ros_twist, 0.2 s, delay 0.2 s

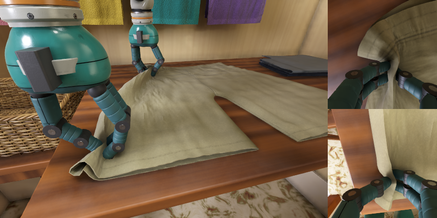R 327 134 797, 1 -1 -100, 29 -96 2, 0, tips 0 6 140, 12 23 145, -12 24 145. L 686 143 796, 10 1 -100, -5 -100 -1, 1, tips 0 23 143, 12 6 144, -12 5 143. Base. Head 8 30. Camera 186 12 946, 86 12 -50, 14 -99 0

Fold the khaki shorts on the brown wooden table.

right_twist: {linear: {x: 0.003, y: -0.017, z: 0.055}, angular: {x: 0.06, y: 0.04, z: 0.00}}
right_gripper: {position: 0.000}
right_thumb: {thumb_x: 0.000, thumb_y: 0.000, thumb_z: 0.000}
right_index: {index_x: 0.000, index_y: 0.000, index_z: 0.000}
right_middle: {middle_x: 0.000, middle_y: 0.000, middle_z: 0.000}
left_twist: {linear: {x: 0.001, y: -0.005, z: 0.025}, angular: {x: 0.01, y: -0.06, z: 0.04}}
left_gripper: {position: 0.000}
left_thumb: {thumb_x: 0.000, thumb_y: 0.000, thumb_z: 0.000}
left_index: {index_x: 0.000, index_y: 0.000, index_z: 0.000}
left_middle: {middle_x: 0.000, middle_y: 0.000, middle_z: 0.000}
cmd_vel: {linear: {x: 0.000, y: 0.000}, angular: {z: 0.00}}
head: {pan: 0.00, tilt: 0.00}
